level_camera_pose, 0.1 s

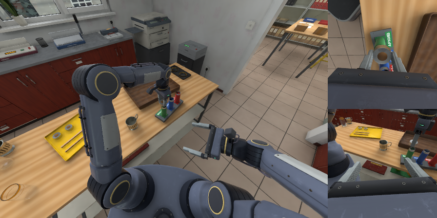R 118 444 208, -82 36 44, 42 -12 90, 110. L -10 521 482, 0 100 2, -58 -2 81, 44. Base. Camera 685, 0 78 63, 100 0 0
R529611302418536544542488590110 L498630370500600502442498581044 B500500500

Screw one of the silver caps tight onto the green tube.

L500633370500600501436500577034
